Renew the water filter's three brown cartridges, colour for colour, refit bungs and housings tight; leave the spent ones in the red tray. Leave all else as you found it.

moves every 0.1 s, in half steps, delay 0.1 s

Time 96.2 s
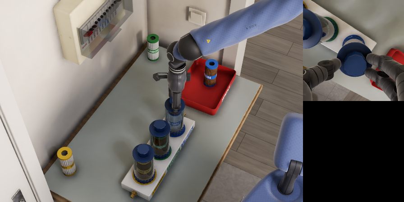C550 R514842536500600501501499600046t500465677i515534678m485534678e616705524

hold
hold
Rt500505500i500495500m500495500
Rm500490500
Rt500505500i500495500m500496500
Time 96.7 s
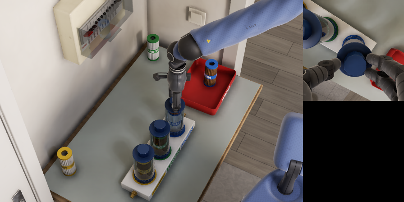C550 R514842536500600501502499600045t500465677i515533678m485533678e616705524

Rt500505500i500500499m500495500
Rt500505500i500501500m500501500
Rt500507498i500493499m500494499
Rt500517494i500484496m500485496
Rt500521492i500480494m500481494
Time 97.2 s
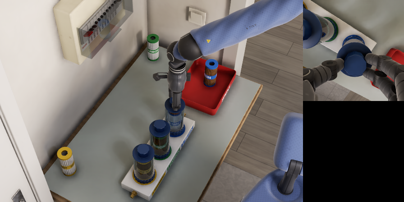C550 R514842536500600501502499600035t500472677i515530678m485528678e616705524

R500498496500508500500t500520492e500510514
R498498496498542500500t500520492m500482494e511546566
R498496496498576500500t500522492i500480494m500481494e516564588
R498496496498596500500t500524490i500478493m500479493
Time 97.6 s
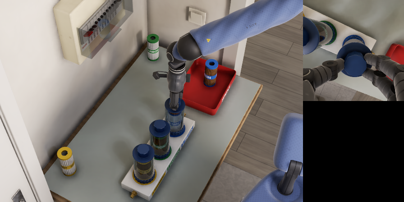C550 R513842536500600500521500598032t500473676i515529678m485527678e617708529

R498496494500602500500t500526490m500479493
R498496494500602500500m500480493
R498498496500600502500t500524490e501524528
R498496496500600502500
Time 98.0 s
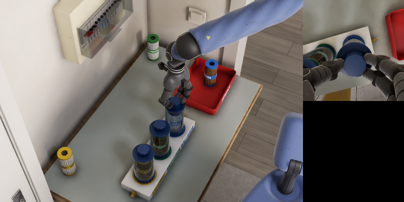C550 R513842536500600500581500559032t500473676i515528678m485526678e618716540

R498496496500602502500i500480494m500481494
R498498498498602500500e501526528
R498496498498600500500
R500496496500600502500e502524524
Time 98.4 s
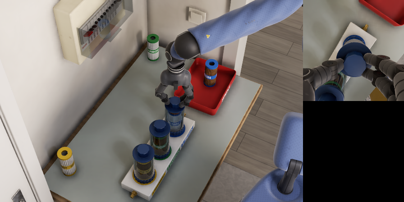C550 R513842537500600500599500490032t500472676i515528678m485526678e618721544

R500498496500602502500
R500496498500602502500e502524524
R500496498500602502500
R500498496500600502500e502516516
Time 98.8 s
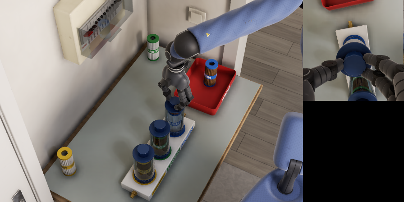C550 R513842537500600500567500426032t500472676i515528678m485525678e618725549

R500498498500596502500e502506506
R500496496500594500500
R502496496500596500500e502518516
R502498498500598502500
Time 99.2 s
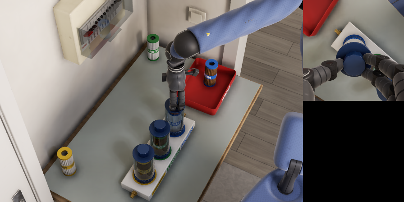C550 R513842538500600500503500400032t500471676i515527678m485525678e618727551

R502498496502600502500e504520518
R502498496500602500500
R502498496500602500500e500520516
R502498496500600500500
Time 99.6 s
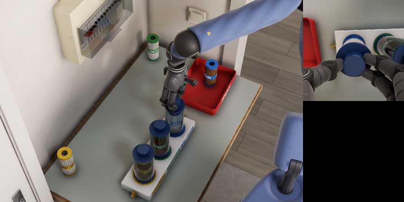C550 R513842538500600500436500423032t500471676i515527678m485525678e619731555

R502496494500600500500e502520516
R502498494500602500500
R502498494500602500500e500520516
R502496494500600500500
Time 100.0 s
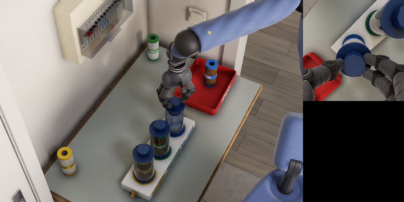C550 R513842538500600500401500486032t500472676i515527678m485525678e619736558

R502498494500578500500
R500498494500540500500
R500496494
hold
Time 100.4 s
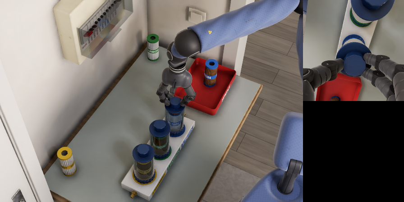C550 R514842537500600500405500531032t500472676i515528678m485525678e619739560

hold
Rt500513496i500491497m500491497e500486490
R500496494502496500500t500501500i500499500m500499500e502478484
Rt500498500i500501500m500501500e502478484
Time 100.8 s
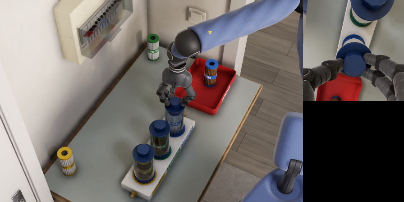C550 R514842537500600500405500531033t500472676i515528678m485526678e619738559

R500496496500488500500t500497500i500502500m500502500e502482484
R498496496500456498500t500496500i500503500m500503500
R498498498500422498500t500495500i500504500m500506500e500484486
R498498498500404498500m500506500
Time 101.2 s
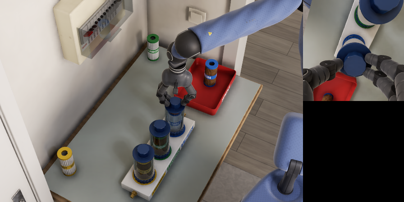C550 R514842537500600500400500510040t500468676i515531678m485530678e619733556

R498496500500398500500e504484488
R498498500500398500500m500502500
R498498498500400500500e500482484
R496498496502402500500m500499500
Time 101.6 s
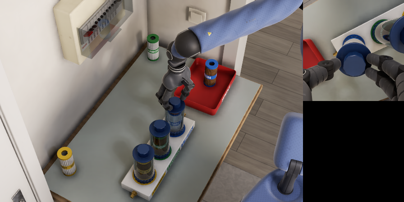C550 R513842538500600500419500441047t500465677i515534678m485535679e619729553

R496496496502406500500e498498498
R498498496502406498500
R498498498500402498500
R498498496500400498500e498484484
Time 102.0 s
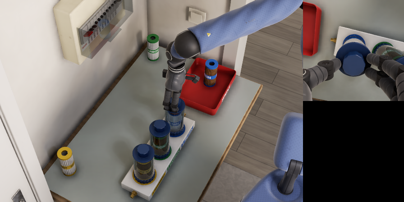C550 R513842537500600500476500403047t500465677i515534678m485534679e619727551

R498496496500400500500
R498496494502400500500e500480480
R498498496502400500500
R498498494502398500500e498478478
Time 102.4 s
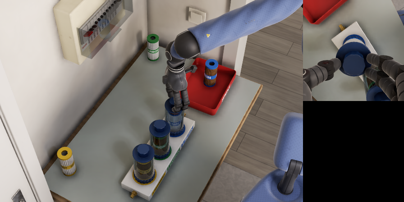C550 R513842537500600500547500412047t500465677i515534678m485534679e618723547

R500498496500398498500
R500496494500398498500e498480478
R500498494500400500500
R500498494500400500500e500480478
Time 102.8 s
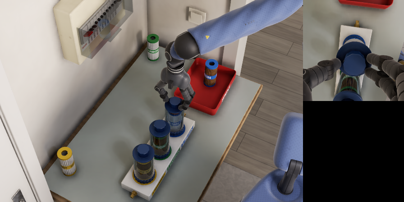C550 R512842537500600500594500466047t500465677i515534678m485534679e617718542

R500498496500400500500
R500496496502398500500
R502498496502398500500e498482476
R502498496500400498500
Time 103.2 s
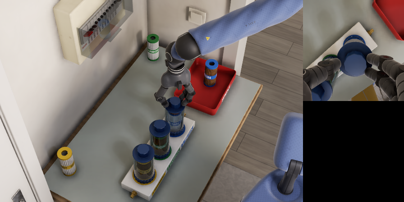C550 R513842536500600500592500538047t500465677i515534678m485534679e617714537

R502496496500400498500
R502498498500400500500e497480474
R502498498500400500500
R502496496502400500500
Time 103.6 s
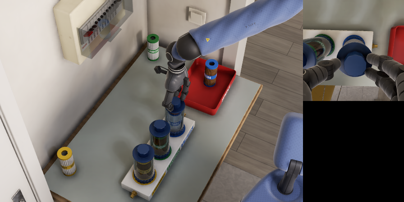C550 R513842536500600500544500590047t500465677i515534678m485534679e616709531

R500496496502424500500
R500498498500464500500
hold
R500498498500500500500
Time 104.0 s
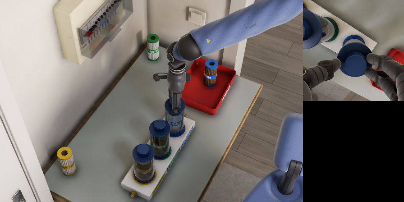C550 R513842536500600500502500600047t500465677i515534678m485534679e616706526

Rt500501500i500499500m500498500
Rt500509500i500494500m500494500
R498498498t500510500e500510514
R500498500t500505500i500494500m500494500e502514518
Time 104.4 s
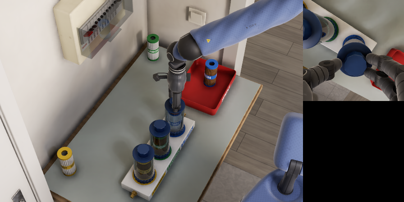C550 R514842536500600500502500600040t500469677i515532678m485531679e616706526

Ri500498500m500498500
Rt500512496i500490497m500490497
Rt500525491i500482494m500483494
R498498496500526500500t500530487i500478492m500479492e505530542
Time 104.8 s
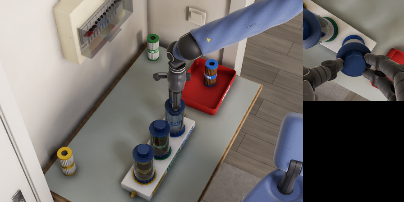C550 R513842537500600500502500600034t500471677i515529678m485527678e616708528

R498498496500564500500t500528488m500480493e509554572
R498498498500592500500t500527489
R498498498500602500500t500526489i500479493
R496498498500602502500m500481494
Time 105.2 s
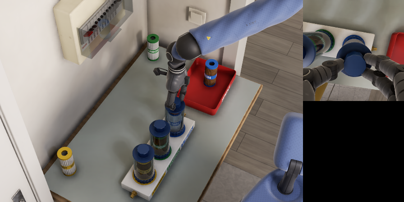C550 R513842536500600500548500588032t500473676i515528678m485526678e618715538

R498498498500602502500e503524528
R498498498500602500500
R498498498500602500500
R498498498500602502500e502524524
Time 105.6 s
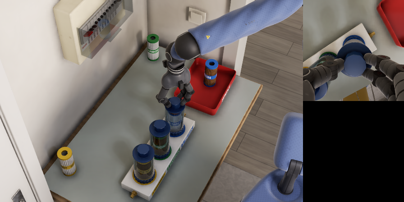C550 R513842537500600500594500533032t500473676i515528678m485526678e618720543

R500498498500602502500
R500498498500602502500
R500498500500600502500e500524524
R500498500500600502500
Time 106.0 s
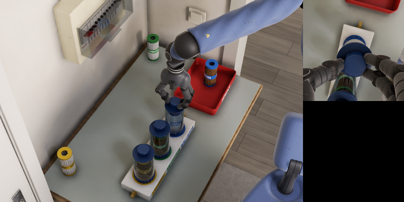C550 R512843537500600500592500461032t500473676i515528678m485526678e618725548

R500498498500600502500e502522520
R500498498500598502500e502508506
R500498498500596500500
R502498498500596500500e502514512
